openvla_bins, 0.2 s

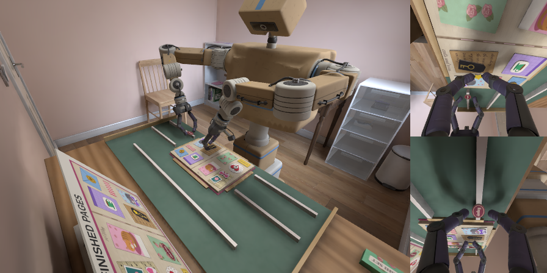R -80 -29 974, 27 94 20, 75 -34 57, 36, tips 0 -27 146, 0 26 147. L 13 33 847, -34 63 70, -65 39 -66, 14, tips 0 15 146, 0 -16 146. Base. Camera 524, 2 -85 -52

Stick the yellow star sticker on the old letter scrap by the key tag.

128 131 129 128 128 128 72 128 128 128 128 128 128 128 132 131 128 128 128 0 128 128 128 128 128 128 128 128 128
